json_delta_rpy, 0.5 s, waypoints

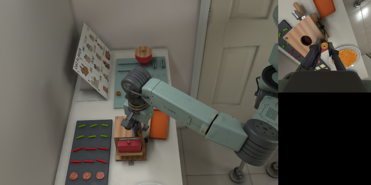R 720 16 911, 0 0 -100, -73 68 0, 20. Camera 781 599 1728, -8 -68 -73, -98 17 -5

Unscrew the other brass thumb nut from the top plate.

{"arm": {"position": {"x": 1.3, "y": 0.9, "z": -0.1}, "rotation": {"roll": 0.2, "pitch": -0.2, "yaw": -5.0}, "grip": 0.30}}
